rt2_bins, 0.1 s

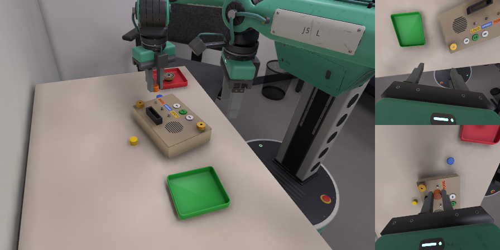R 594 -188 110, 0 1 -100, -100 -5 0, 22. L 527 52 171, 0 0 -100, -51 -86 0, 70. Base. Camera 902 397 506, -46 -62 -63, -83 56 6

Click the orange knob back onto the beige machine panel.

0 128 128 126 128 128 127 254 128 128 128 128 128 128 93 128 128 128
